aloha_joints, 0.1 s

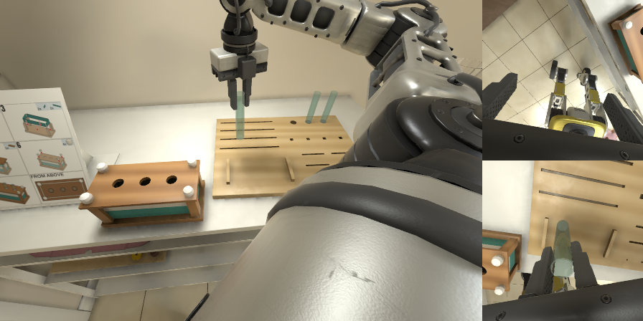R joints 97 80 -84 112 -84 102 56, 368 -375 1077, 0 -1 -100, -39 -92 0, 22. L joints 145 39 -112 100 133 -99 56, 365 171 1254, 0 0 -100, 0 -100 0, 110. Torso joints 458. Base. Head -49 48. Camera 91 -60 1329, 44 -51 -74, -76 -65 0
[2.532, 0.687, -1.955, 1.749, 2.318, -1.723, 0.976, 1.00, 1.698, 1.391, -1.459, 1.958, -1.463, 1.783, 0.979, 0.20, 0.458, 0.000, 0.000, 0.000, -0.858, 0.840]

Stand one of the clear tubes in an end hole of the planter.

[2.533, 0.688, -1.954, 1.747, 2.318, -1.724, 0.975, 1.00, 1.740, 1.263, -1.458, 1.997, -1.407, 1.799, 1.155, 0.00, 0.457, 0.000, 0.000, 0.000, -0.859, 0.840]
